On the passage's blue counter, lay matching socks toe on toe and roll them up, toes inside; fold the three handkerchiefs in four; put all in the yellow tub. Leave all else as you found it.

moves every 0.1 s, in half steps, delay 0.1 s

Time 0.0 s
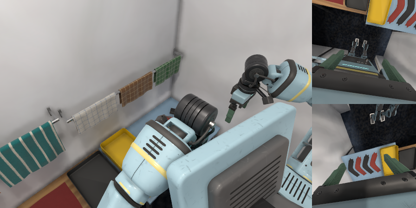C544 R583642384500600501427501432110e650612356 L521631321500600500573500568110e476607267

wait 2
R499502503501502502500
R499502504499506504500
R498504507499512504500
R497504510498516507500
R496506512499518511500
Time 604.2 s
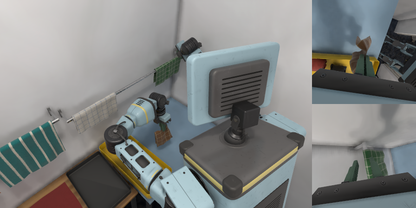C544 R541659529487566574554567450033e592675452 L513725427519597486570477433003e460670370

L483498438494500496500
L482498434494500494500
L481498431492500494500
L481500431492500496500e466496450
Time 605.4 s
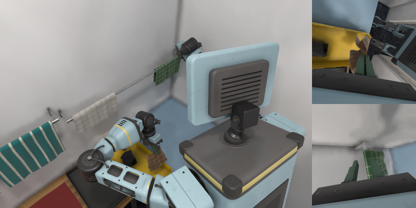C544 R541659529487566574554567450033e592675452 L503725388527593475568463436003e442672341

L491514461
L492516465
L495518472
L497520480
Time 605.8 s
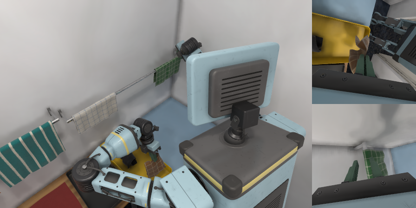C544 R541659529487566574554567450033e592675452 L501727380527593475568463436003e439673332

L501526489
L500530494e501508496
L499536496e501510497
L499540498e502514499
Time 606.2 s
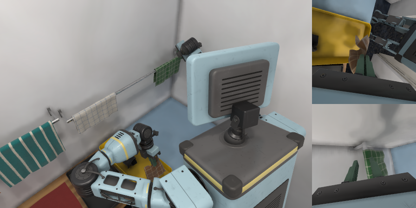C544 R541659529487566574554567450033e592675452 L501733376527593474568463437003e439675330

L501540497
L500534500
L495528504
L491520510
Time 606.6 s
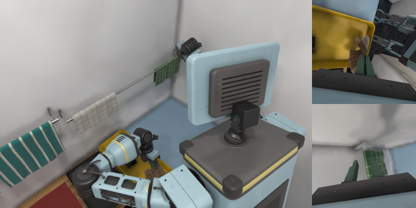C544 R541659529488566574554567450033e592675452 L501741376527593474568463437003e439679330

L485516518
L478514522
L476514523
L477514525
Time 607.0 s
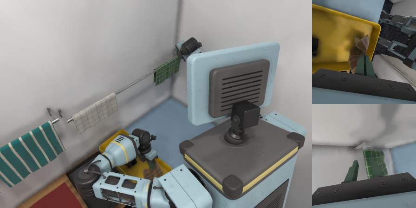C544 R541659529488566574554567450033e592674452 L498745379527593474568463437003e440680331

L478518522
L479520520
L481524519
L482524521
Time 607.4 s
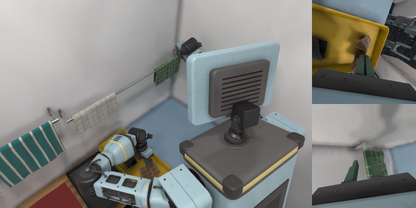C544 R541659529488566574554567450033e592674452 L493749383527593474568463437003e440682333

L481526519
L481526519502500499500
L482526517e504504511
L484524516
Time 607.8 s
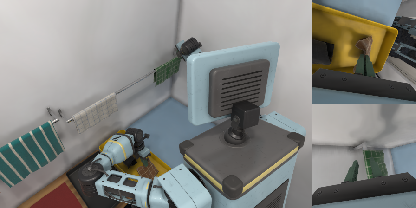C544 R541659529488566574554567450033e592674452 L489754388527593474568463436003e441684335

L486524515
L488524515
L487524513
L487524513
